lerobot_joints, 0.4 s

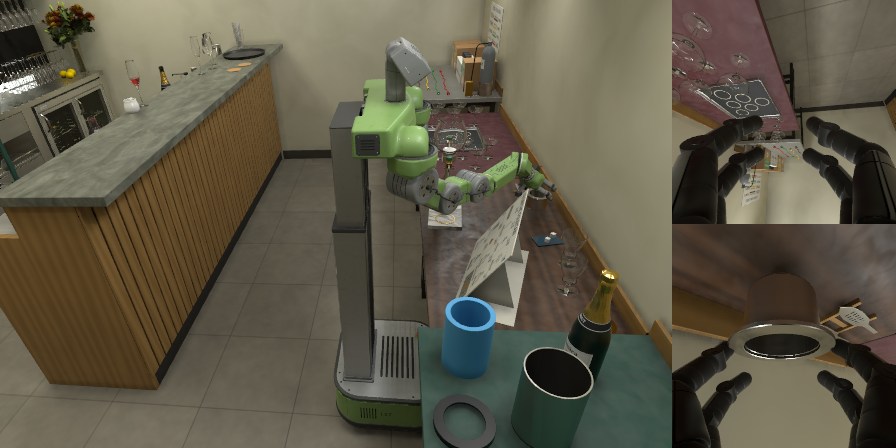R joints -48 53 14 26 6 -55 -64, 624 377 118, 55 46 -69, -64 77 0, 94, tips 19 -56 146, 18 54 146, -18 44 147, -18 -43 147. L joints 98 18 62 59 54 -118 -64, 58 820 319, 16 69 -71, -97 23 0, 42, tips 18 29 147, 18 -29 147, -18 -28 146, -18 28 146. Torso joints 624. Base. Camera 53 -1322 1022, -15 83 -53, 99 13 -7
{"right_j1.pos": -48.4, "right_j2.pos": 52.9, "right_j3.pos": 13.8, "right_j4.pos": 26.0, "right_j5.pos": 6.2, "right_j6.pos": -54.8, "right_j7.pos": -63.9, "right_grip.pos": 75, "right_thumb_x.pos": 18.9, "right_thumb_y.pos": -56.4, "right_thumb_z.pos": 146.0, "right_index_x.pos": 18.4, "right_index_y.pos": 53.8, "right_index_z.pos": 146.1, "right_middle_x.pos": -18.4, "right_middle_y.pos": 43.5, "right_middle_z.pos": 146.9, "right_ring_x.pos": -18.4, "right_ring_y.pos": -43.5, "right_ring_z.pos": 146.9, "left_j1.pos": 98.1, "left_j2.pos": 17.8, "left_j3.pos": 61.6, "left_j4.pos": 59.3, "left_j5.pos": 54.5, "left_j6.pos": -117.5, "left_j7.pos": -64.2, "left_grip.pos": 34, "left_thumb_x.pos": 18.4, "left_thumb_y.pos": 29.2, "left_thumb_z.pos": 146.9, "left_index_x.pos": 18.4, "left_index_y.pos": -29.3, "left_index_z.pos": 146.6, "left_middle_x.pos": -18.4, "left_middle_y.pos": -28.4, "left_middle_z.pos": 146.2, "left_ring_x.pos": -18.4, "left_ring_y.pos": 28.4, "left_ring_z.pos": 146.2, "t1.pos": 624.4, "forward.pos": 0.0, "left.pos": 0.0, "turn_left.pos": 0.0}

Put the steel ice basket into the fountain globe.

{"right_j1.pos": -49.1, "right_j2.pos": 44.9, "right_j3.pos": 24.2, "right_j4.pos": 31.7, "right_j5.pos": 11.9, "right_j6.pos": -64.3, "right_j7.pos": -65.0, "right_grip.pos": 63, "right_thumb_x.pos": 17.9, "right_thumb_y.pos": -52.4, "right_thumb_z.pos": 147.0, "right_index_x.pos": 18.4, "right_index_y.pos": 46.0, "right_index_z.pos": 146.4, "right_middle_x.pos": -18.4, "right_middle_y.pos": 43.7, "right_middle_z.pos": 146.9, "right_ring_x.pos": -18.4, "right_ring_y.pos": -43.6, "right_ring_z.pos": 146.9, "left_j1.pos": 98.2, "left_j2.pos": 17.7, "left_j3.pos": 61.6, "left_j4.pos": 59.3, "left_j5.pos": 54.6, "left_j6.pos": -117.6, "left_j7.pos": -64.2, "left_grip.pos": 33, "left_thumb_x.pos": 18.4, "left_thumb_y.pos": 29.4, "left_thumb_z.pos": 146.9, "left_index_x.pos": 18.4, "left_index_y.pos": -29.8, "left_index_z.pos": 146.6, "left_middle_x.pos": -18.4, "left_middle_y.pos": -28.5, "left_middle_z.pos": 146.2, "left_ring_x.pos": -18.4, "left_ring_y.pos": 28.5, "left_ring_z.pos": 146.1, "t1.pos": 624.4, "forward.pos": -0.1, "left.pos": 0.2, "turn_left.pos": 0.0}
